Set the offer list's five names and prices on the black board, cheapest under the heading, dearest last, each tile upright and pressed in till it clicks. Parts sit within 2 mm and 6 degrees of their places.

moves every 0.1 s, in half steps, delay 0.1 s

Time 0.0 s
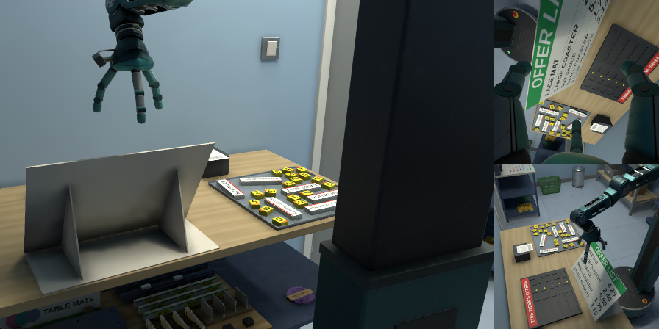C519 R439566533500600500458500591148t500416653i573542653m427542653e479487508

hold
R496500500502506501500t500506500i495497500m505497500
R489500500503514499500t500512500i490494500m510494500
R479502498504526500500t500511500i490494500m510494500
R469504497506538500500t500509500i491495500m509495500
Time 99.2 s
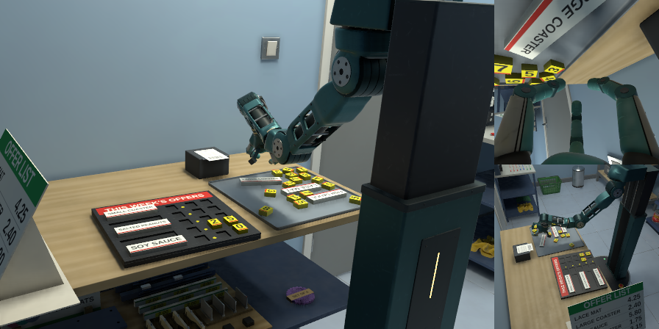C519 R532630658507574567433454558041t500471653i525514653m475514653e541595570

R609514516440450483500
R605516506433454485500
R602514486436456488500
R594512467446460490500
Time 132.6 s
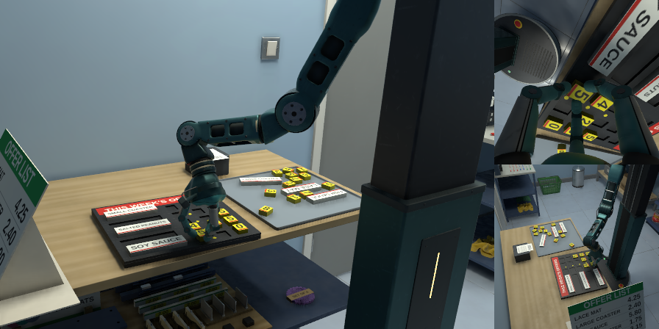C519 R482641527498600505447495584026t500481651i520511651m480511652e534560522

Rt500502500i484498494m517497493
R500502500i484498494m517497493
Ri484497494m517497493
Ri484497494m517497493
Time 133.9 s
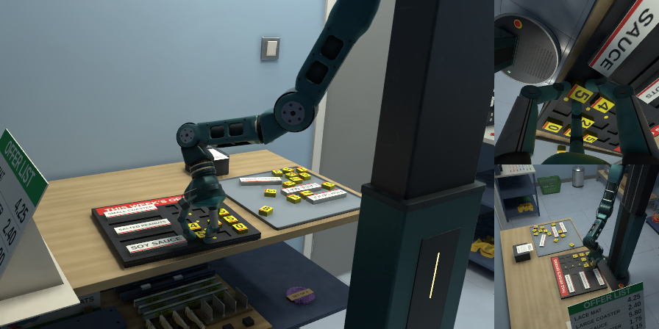C519 R482642527498600505447495585033t500479651i523513652m477513652e533559522

R500500500t500488502i503502501
R503494499t500490502i500500501m499500500
R503488499t500497501
R500484500t500502500i499500500
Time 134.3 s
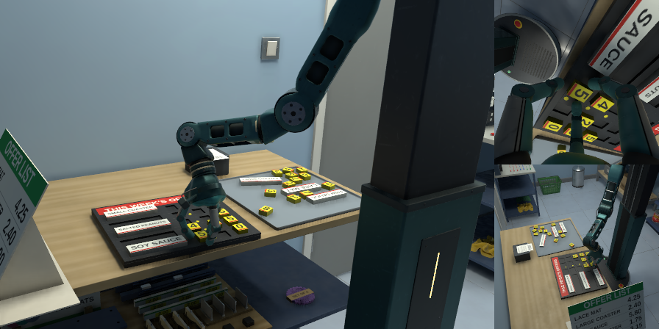C519 R482641527498600505447495585044t500467653i525515653m474515652e534560522

R500484500
R500486500
R499488502t500501500
R493486512501498498500
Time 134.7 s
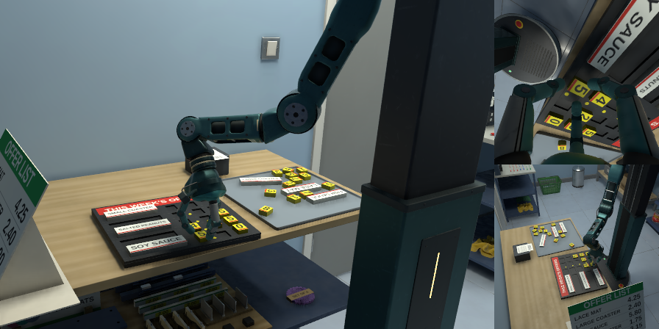C519 R482638527498600505447495584042t500470653i525514653m474515652e535560522

R484484526501496498500
R472484545498492499500
R467484564496486499500
R473484588495476496500
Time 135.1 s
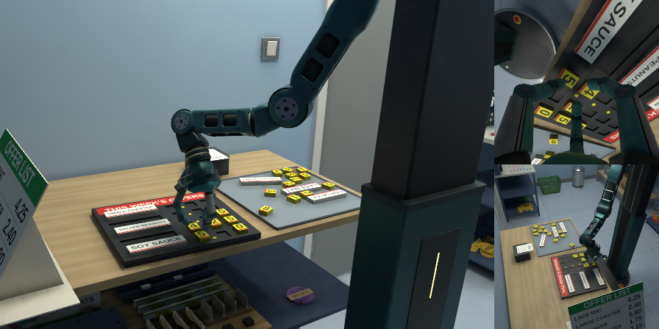C519 R477634536499600504441496581042t500471653i525514653m474515652e527556527

R485484606494466493500
R513484618491454495500
R539488622491444496500
R561492620494440500500
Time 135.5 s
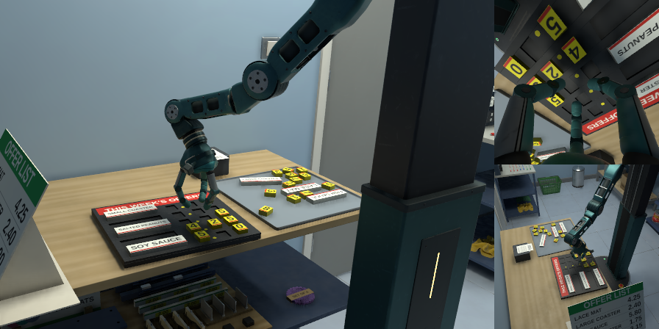C519 R480631561502600497418503558042t500471653i525515653m474515652e515543543

R575496612497438503500
R583504585500446504500
R584510560506456507500
R586512539510462508500
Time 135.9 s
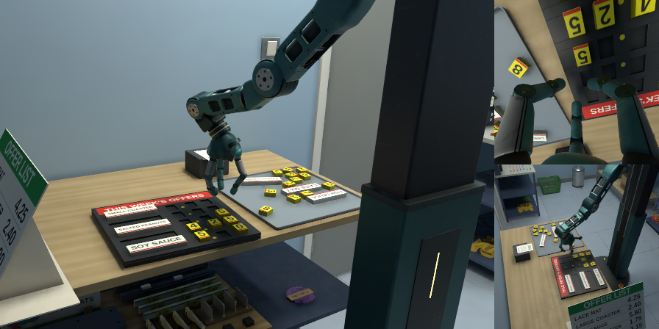C519 R497631580499600497402500522042t500471653i525515653m474515652e527550546

R594514517509470505500
R598518495506480500500
R587520484503488497500
R567518483501494496500
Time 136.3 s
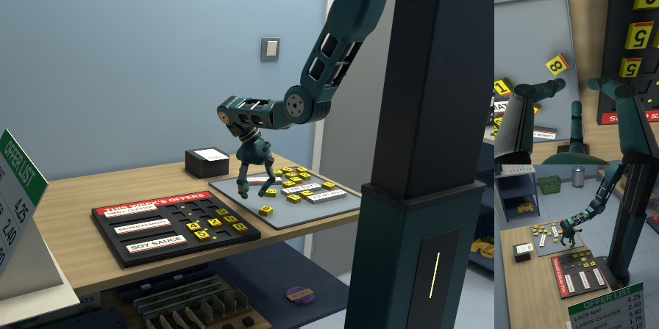C519 R517635581498600500400498505042t500471653i525515653m474515652e544561535

R546516486
R527516491499498497500
R512516496
R503516499501500498500
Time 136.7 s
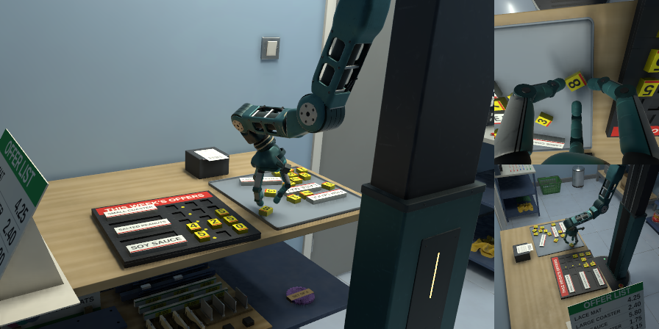C519 R524638579499600500400499503042t500471653i525515653m474515652e549562532

R500512500
R500508500
hold
hold
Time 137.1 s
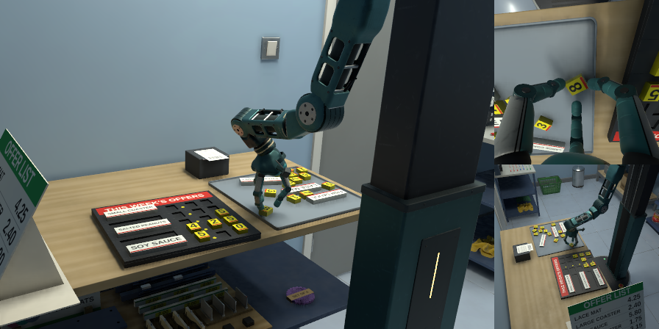C519 R524640579500600500400500503042t500471653i525515653m474515652e548562532

hold
R500512500
R501522498500502500500
R500522500
R500516500
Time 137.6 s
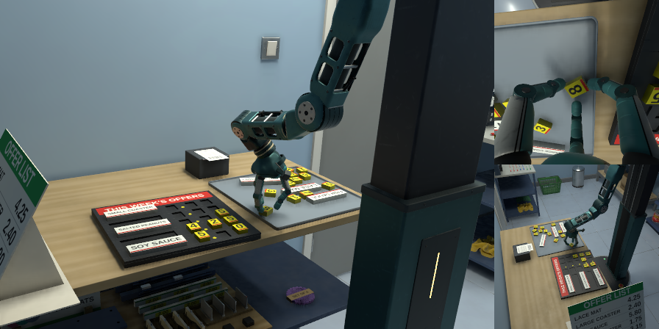C519 R524643578500600500400500504042t500471653i525515653m474515652e547562533

R500508500
hold
hold
Rt500503500i497498500m502499500
Rt500509500i492496500m507496500
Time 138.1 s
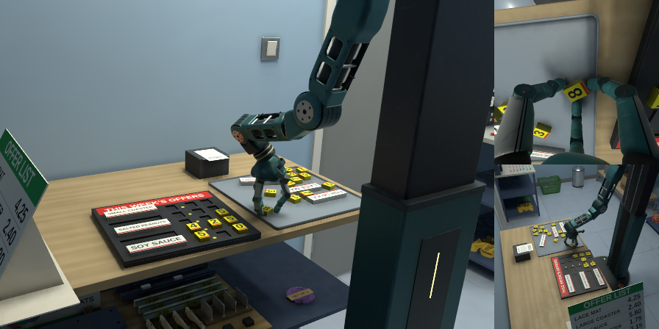C519 R524645579500600500400500504042t500471653i525514653m475515652e547562534

Rt500502499i498499499m502499499
Rt500505498i493496497m507496497
Rt500503499i496498499m503498499
Rt500508498i491495497m508495497
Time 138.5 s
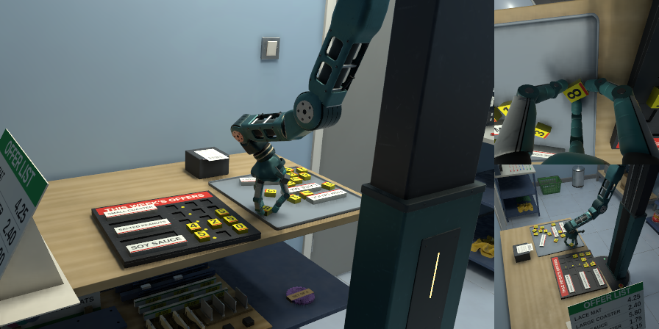C519 R524645579500600500400500504031t500476652i520511651m479512651e547562534

Rt500512496i488493495m512493495
Ri488493494m514492494
hold
R500494500
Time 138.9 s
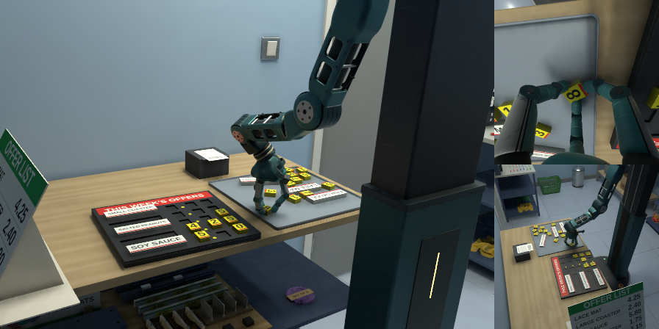C519 R524645579500600500400500504028t500477652i518510651m480512652e547562534

R500488500
R500478500
R498470499500498500500
R492466493500492500500
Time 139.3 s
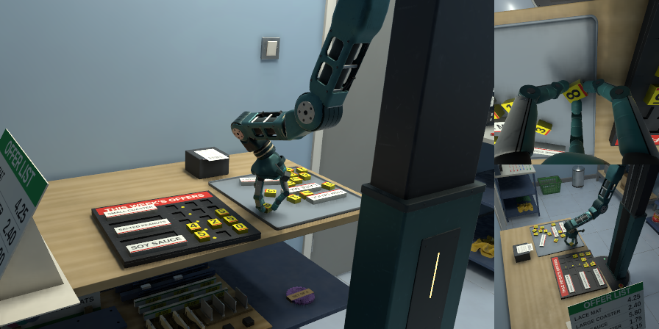C519 R524641579500600500400500504028t500477652i518510651m480512652e548562532

R485466484500484500500
R475468469500470500500
R465472457500458500500
R455478438500448500500
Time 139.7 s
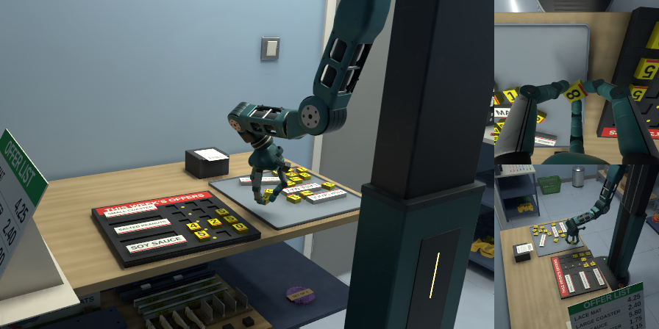C519 R519634574500600500401500487028t500477652i518510651m480512652e550564527

R445484419500442500500
R442492405500438500500
R442500401498438499500
R446508406498442499500
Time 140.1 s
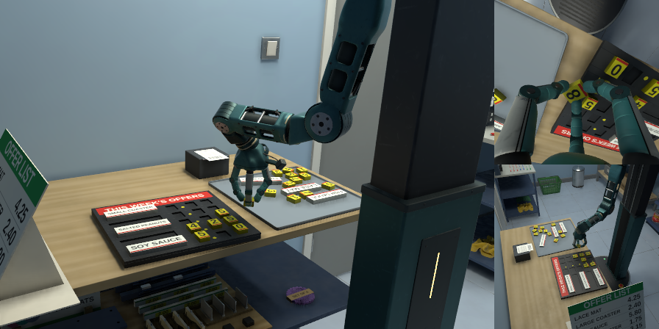C519 R507631556500600501416501446028t500477652i518510651m480512652e552565518

R450514417497448501500
R462518432499458502500
R469520445499468502500i489494495m512492494
R478518462497478501500m512492494
